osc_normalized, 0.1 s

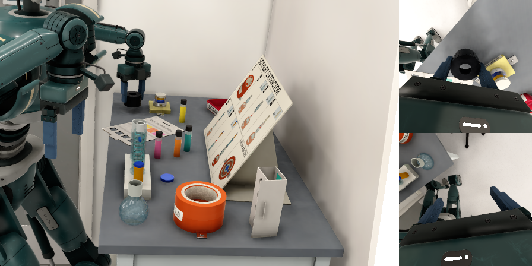R 249 -302 1108, -1 -1 -100, 0 -100 1, 110. L 127 533 902, 0 0 -100, 61 79 0, 59. Base. Camera 639 -1169 1539, -14 91 -39, 98 19 10

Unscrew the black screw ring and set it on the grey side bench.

[0.000, 0.000, 0.000, 0.000, 0.000, 0.000, -1.00, -0.002, 0.001, -0.003, 0.000, 0.000, 0.000, 0.04, 0.000, 0.000, 0.000]
